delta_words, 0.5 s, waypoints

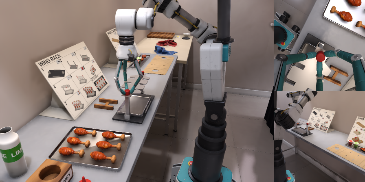R -39 400 849, 0 100 0, -96 0 27, 19, tips 0 -14 199, 16 10 199, -12 7 199. Base. Camera 1399, 0 43 90, 100 0 0

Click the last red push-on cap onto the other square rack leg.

R up 24 tipaway 0 open 23t500488500i508504500m488506500
